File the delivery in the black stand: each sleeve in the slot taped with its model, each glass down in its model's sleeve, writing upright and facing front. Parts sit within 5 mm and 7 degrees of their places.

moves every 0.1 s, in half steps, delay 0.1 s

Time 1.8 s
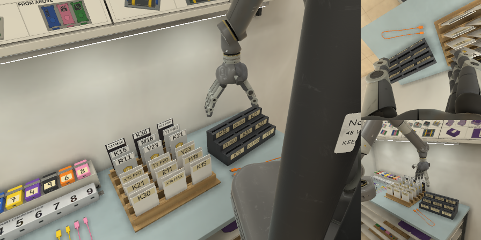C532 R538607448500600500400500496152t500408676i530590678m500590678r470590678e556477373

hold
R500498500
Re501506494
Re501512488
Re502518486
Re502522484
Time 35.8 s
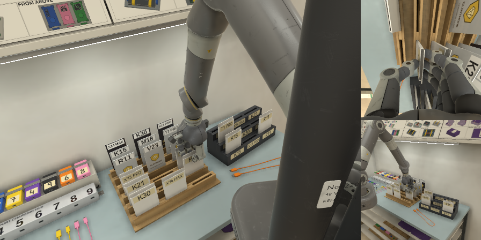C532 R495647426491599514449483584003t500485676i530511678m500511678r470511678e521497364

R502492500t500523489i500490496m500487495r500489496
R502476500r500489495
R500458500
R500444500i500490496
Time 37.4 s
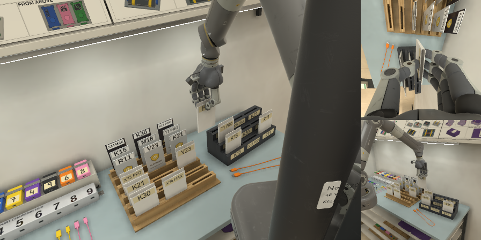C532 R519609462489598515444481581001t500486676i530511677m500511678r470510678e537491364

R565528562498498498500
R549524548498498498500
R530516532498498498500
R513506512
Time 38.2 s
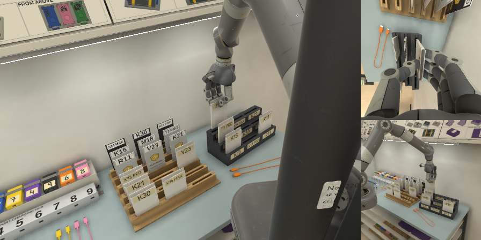C532 R529614471490599513443484580001t500486676i530511677m500511678r470510678e538497376

R498522504498498498500
R498532502
R500538500
R500542498
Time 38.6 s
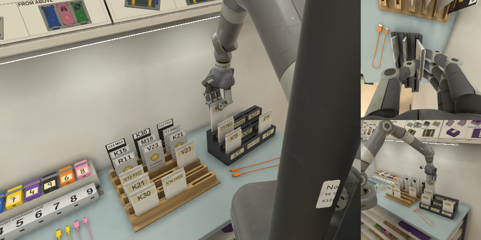C532 R529620471491599512442485580001t500486676i530511677m500511678r470510678e537500379

R500546500
R500538502
R500524500
R500508498
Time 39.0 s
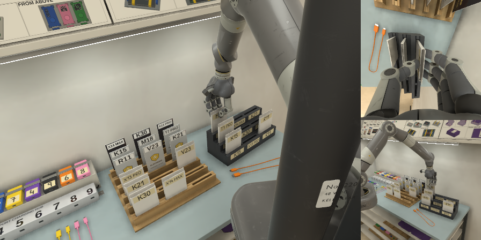C532 R528628472491599512442485580001t500486676i530511677m500511678r470510678e536503382

R500502498
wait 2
Rt500516492i500492497m500490496r500492497
Rt500506498i500497499m500497499r500497499
Rt500499500i500501500m500501500r500501500
Rt500498500i500502500m500502500r500502500
R500500500t500497500i500503500m500503500r500503500
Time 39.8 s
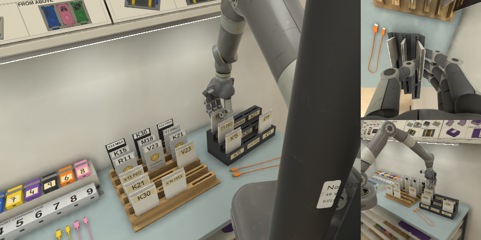C532 R529628471491599512442485580005t500484676i530513678m500512679r470512678e537503382

Rt500497500i500503500m500503500r500503500
Ri500503500
Rm500503500r500503500
hold
hold
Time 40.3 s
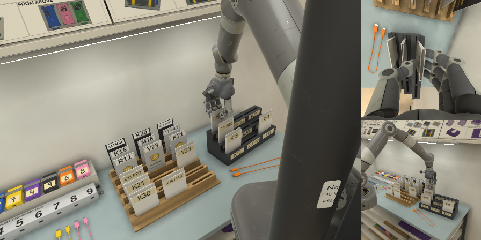C532 R528628471491599512442485580012t500481676i530516678m500516679r470516678e536503382

R500496500
R500484500
R500468500
R500450500
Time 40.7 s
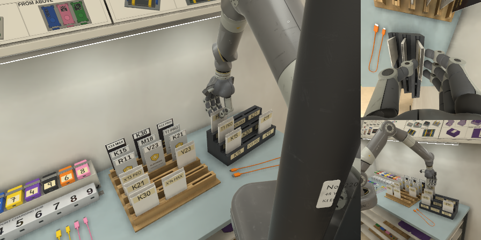C532 R528623471491599512442485580012t500481676i530517678m500517679r470517678e537502381

R498444498
R486452486
R469468472500502502500e488478466
R451488458502502502500
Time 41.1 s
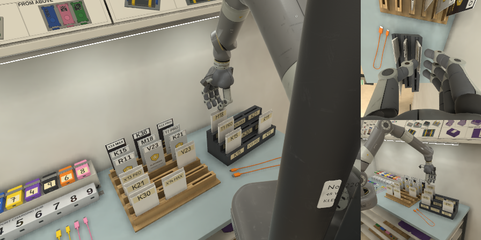C532 R524614467490599513443484580012t500481676i530517678m500517679r470517678e537497374

R436506446504504502500
R429522439504506502500
R425534436504504502500
R425544436502504502500
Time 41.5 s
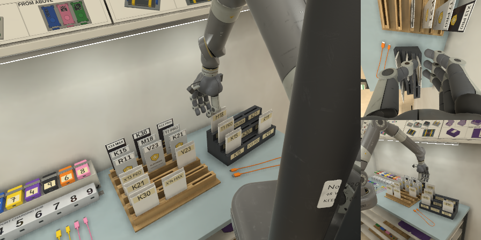C532 R507620454489598516446480582012t500481676i530517678m500517679r470517678e532493366

R429550439502504500500
R431554441504504502500
R434554446504506502500
R447546457
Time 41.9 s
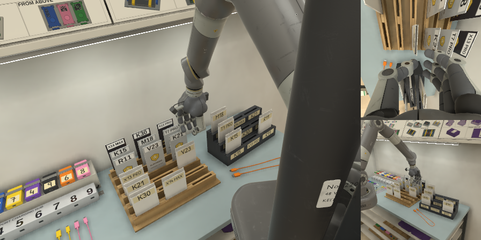C532 R492632441489598519449478583012t500481676i530517678m500517679r470517678e524494362

R461536471502502502500
R480520485
R497506496
hold
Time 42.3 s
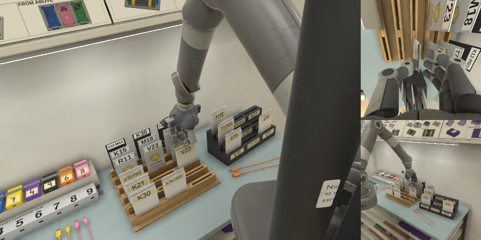C532 R489636439488597520450477584012t500481676i530517678m500517679r470517678e520496362

hold
R500526500
R498550500
R498552500
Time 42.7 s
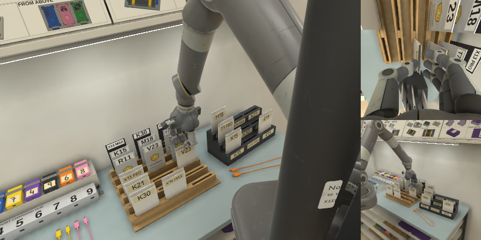C532 R488641439488597519450477584012t500481676i530517678m500517679r470517678e519499365

R500540500500500500500
R502522498
hold
hold
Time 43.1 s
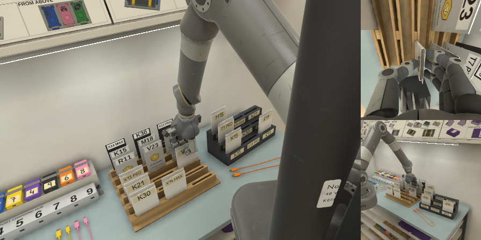C532 R488647438488597519450477584012t500481676i530517678m500517679r470517678e518501368

hold
Rt500505500i500496500m500494499r500495500
hold
Rt500505500i500496500m500494500r500495500
Rt500501500i500495500m500500501r500495500
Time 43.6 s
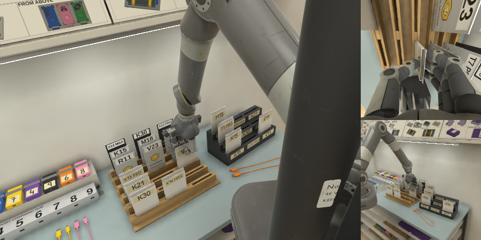C532 R488647438488597519450477584005t500484677i530513678m500513679r470512679e518501368

Rm500501500r500499500
Rt500506497i500499499m500496498r500498498
R500502500t500515494i500495498m500492497r500494497
Rt500522489i500491495m500488495r500489495
R500492500t500523489i500489495m500488495r500488495
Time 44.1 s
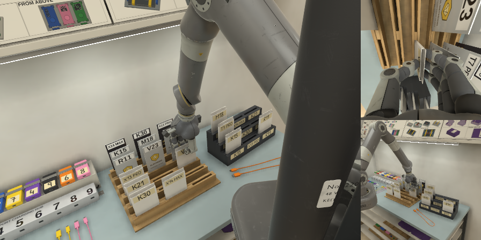C532 R488647438488597519450477584002t500486676i530512678m500512678r470512678e518501369

R500476500
R500458500m500488495e502482470
R502444500e505476462
R508430503e519470464
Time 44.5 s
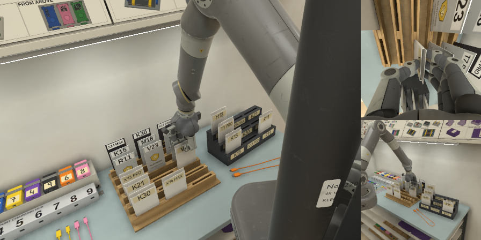C532 R488640438488597519450477584001t500487675i530512677m500511678r470511678e519498363

R523416511
R538408517498498498500
R548406520
R554410523
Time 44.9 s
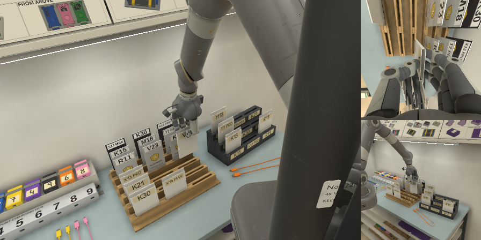C532 R496619441488597519449478583001t500487675i530511677m500511678r470511678e528489355

R557414525498498500500
R565418530496498498500
R572426537
R578438542498498498500
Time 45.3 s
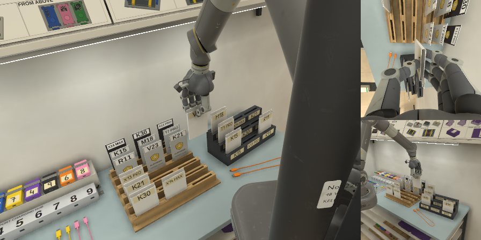C532 R510601448489598518448479583001t500487675i530511677m500511678r470511678e538485352

R587454545
R591468549498498500500
R592482552
R592492556498498498500
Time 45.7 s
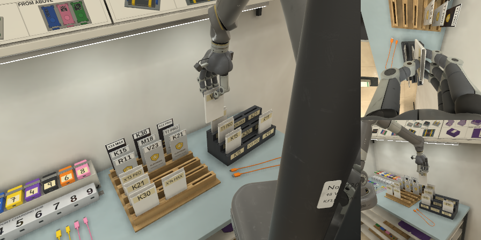C532 R530593458489598516447480582001t500487675i530511677m500511678r470511678e543485357

R592500556e506520547
R592510556e508524553
R590520555500498500500e515528558
R588530555e519534561
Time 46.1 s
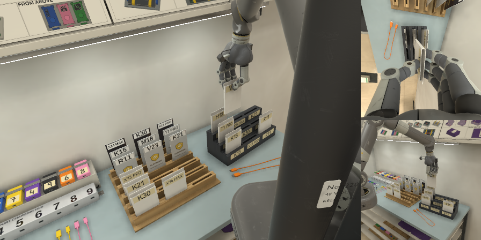C532 R550595471489598515445482582001t500487675i530511677m500511678r470511678e546491369

R584542553500498498500
R577554550
R571564547
R567570546502498500500
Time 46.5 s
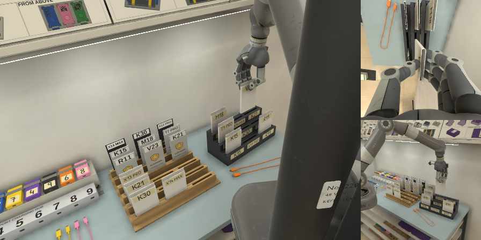C532 R566604481490598514444483581001t500487675i530511677m500511678r470511678e551501384

R561572546
R547564542
R532550538
R517532528502498498500
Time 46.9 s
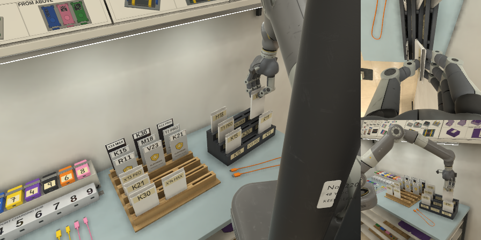C532 R578619491489598514444483581001t500487675i530511677m500511678r470511678e557513396

R505514513
hold
hold
hold
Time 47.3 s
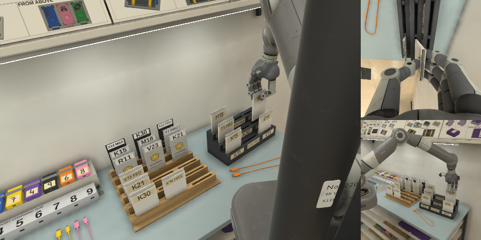C532 R579622493490598514443482580001t500487675i530511677m500511678r470511678e558514397

hold
R498510500502500502500
R498520500
R500530500
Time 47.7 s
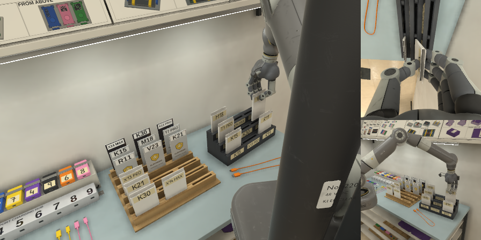C532 R579624493489598515443481580001t500487675i530511677m500511678r470511678e558515398

R500538502
R498546500
R500546500e496520516
R502536498
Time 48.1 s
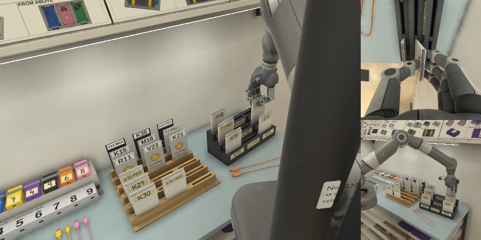C532 R579633493489598515443481580001t500487675i530511677m500511678r470511678e558519401

R500524500
hold
R500502500
hold
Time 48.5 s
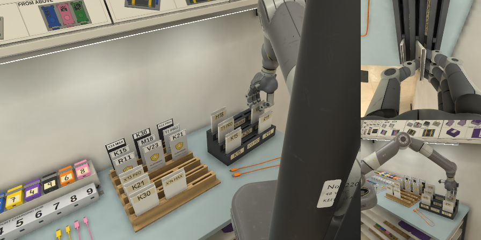C532 R579637493489598515443481580001t500487675i530511677m500511678r470511678e558520402

hold
Rt500511496i500494498m500494498r500494498
Rt500500499i500499500m500499500r500499500
Rt500499500i500502500m500502500r500502500
Rt500498500i500503500m500503500r500503500
Rt500497500i500504500m500504500r500504500
hold
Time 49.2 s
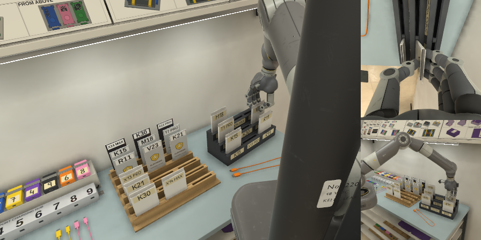C532 R579637493489598515443481580008t500484676i530515678m500514678r470514678e558520402

Ri500501500
Ri500501500m500501500r500501500
R500492500t500499500m500501500r500501500
R500476500
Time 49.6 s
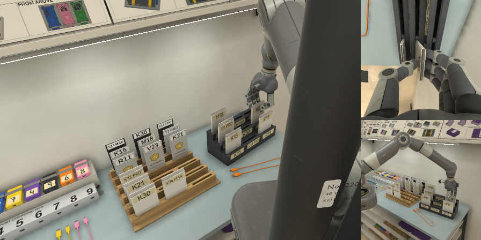C532 R579637493489598515443481580011t500482676i530516678m500516678r470516678e558520402

R500458498
R500444498
R489442493
R470448478
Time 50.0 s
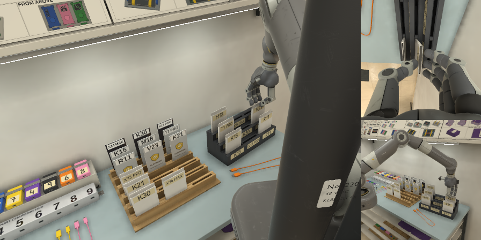C532 R579627493489598516443481580012t500481676i530516678m500517678r470517678e558514398

R452458462498502500500
R434466448
R423478438
R417486433496502498500e452460446
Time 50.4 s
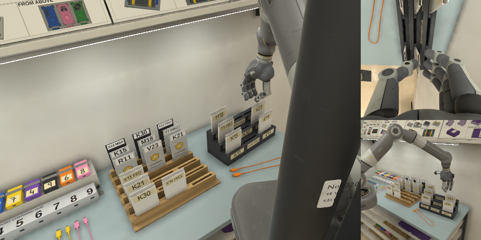C532 R564618482489598516444481580012t500481676i530517678m500517678r470517678e551503387

R415492433e452466448
R413498435e460468451
R415502435496500500500
R415504433496502500500
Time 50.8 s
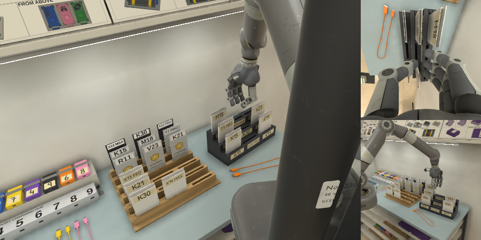C532 R548617469490598514444483581012t500481676i530517678m500517678r470517678e541496375

R413506435496502498500
R413508435
R415510437
R415512437498502500500
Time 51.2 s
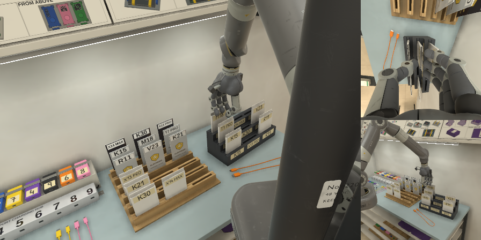C532 R526619452492599513445485582012t500481676i530517678m500517678r470517678e535491365

R413512437496502500500
R411514439
R413514439498500498500e462500465
R413514439498502498500e460502465
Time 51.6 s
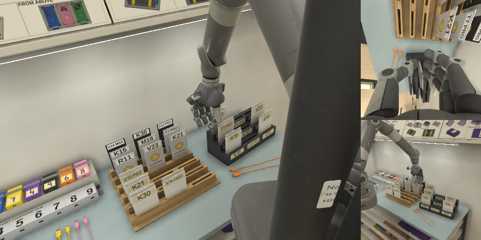C532 R507622439493599511446487583012t500481676i530517678m500517678r470517678e528490357

R411516439e463504469
R413516441498502500500
R413516441
R413516441498500500500
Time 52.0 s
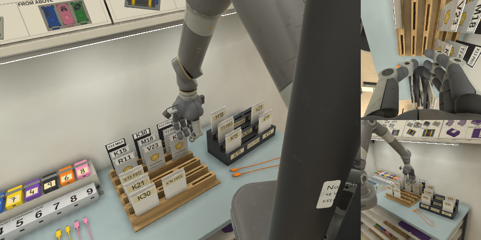C532 R489625427494599510447488584012t500481676i530517678m500517678r470517678e520491350

R413516441496500500500
R413516441
R413518441498502500500
R411516439e454522466
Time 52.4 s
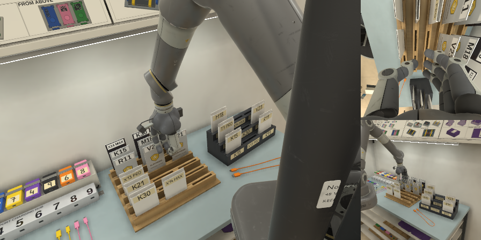C532 R470629413495599509448490585012t500481676i530517678m500517678r470517678e511494344

R413516441498502500500
R416518443
R427516451498500500500
R442514461
